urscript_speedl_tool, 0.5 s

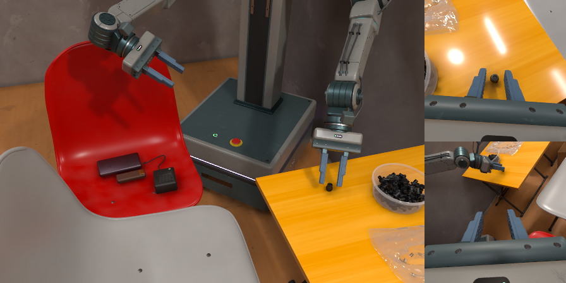R -97 509 911, 84 46 -29, -49 40 -78, 40. L 286 684 711, -16 74 -65, -97 0 24, 30. Camera 716, 0 62 78, 100 0 0

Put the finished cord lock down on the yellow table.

speedl(in_tool([0.000, 0.000, 0.000, 0.00, 0.00, 0.00]), a=5) # right
rq_move(162) # right
speedl(in_tool([0.007, 0.001, -0.034, 0.00, 0.00, 0.00]), a=5) # left
rq_move(93) # left
